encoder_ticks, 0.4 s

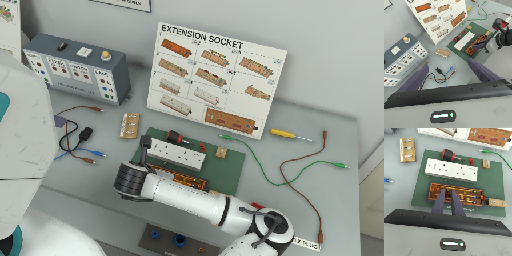R joints 69 29 -82 127 -140 99 87, 446 -68 41, 55 3 -83, 6 -100 0, 19. L joints 63 61 -21 133 -88 97 26, 413 204 266, 52 -39 -76, -61 -80 0, 128. Torso joints 338. Camera 51 -293 821, 59 21 -78, 36 -93 3
2835,2378,1116,3494,456,3170,3035,19,2769,2740,1813,3557,1046,3148,2345,128,338

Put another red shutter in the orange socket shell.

2869,2446,1160,3466,518,3084,2894,22,2770,2739,1812,3557,1046,3148,2346,128,338
